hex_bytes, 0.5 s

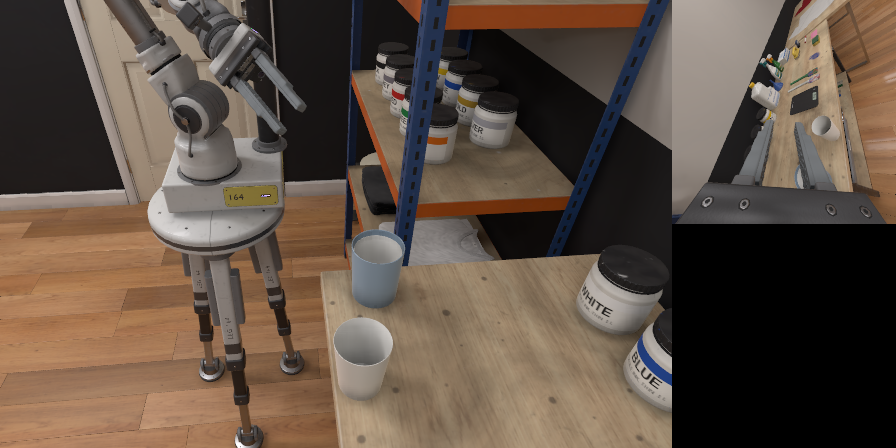R -62 257 566, 60 39 -70, -66 74 -15, 30. Camera 651, 1 61 79, 100 -2 0

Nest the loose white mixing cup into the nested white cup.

870AC9B2782171B4C39EA
